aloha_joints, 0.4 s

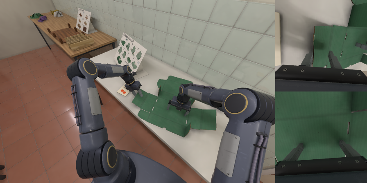R joints -20 57 -4 79 -21 52 32, 536 -41 15, 0 0 -100, -1 -100 0, 109. L joints 27 46 17 79 -6 59 -12, 538 256 39, 0 -47 -88, -1 -88 47, 45. Torso joints 450. Base. Camera 43 34 683, 61 28 -74, 42 -91 0
[0.475, 0.801, 0.303, 1.371, -0.098, 1.032, -0.214, 0.41, -0.356, 0.989, -0.062, 1.386, -0.359, 0.908, 0.566, 1.00, 0.450, 0.000, 0.000, 0.000]

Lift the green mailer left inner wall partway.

[0.342, 0.720, 0.293, 1.428, -0.110, 1.032, -0.072, 0.40, -0.354, 1.008, -0.066, 1.388, -0.360, 0.896, 0.570, 1.00, 0.450, 0.000, 0.000, 0.000]
